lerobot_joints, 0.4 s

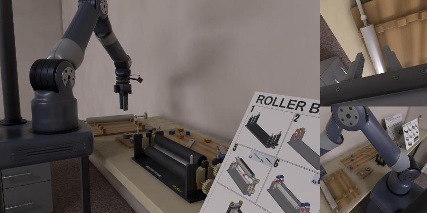R joints -43 50 75 0 55 46, 442 350 86, 0 -1 -100, -7 -100 1, 44. Torso joints 496. Base. Camera -94 -979 337, 48 86 -17, 87 -49 0
{"j1.pos": -42.6, "j2.pos": 50.1, "j3.pos": 75.0, "j4.pos": -0.3, "j5.pos": 55.1, "j6.pos": 46.5, "grip.pos": 40, "t1.pos": 496.5, "forward.pos": 0.0, "left.pos": 0.0, "turn_left.pos": 0.0}

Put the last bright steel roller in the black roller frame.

{"j1.pos": -47.3, "j2.pos": 48.1, "j3.pos": 83.2, "j4.pos": -0.3, "j5.pos": 48.9, "j6.pos": 51.3, "grip.pos": 40, "t1.pos": 496.5, "forward.pos": 0.0, "left.pos": 0.1, "turn_left.pos": 0.0}
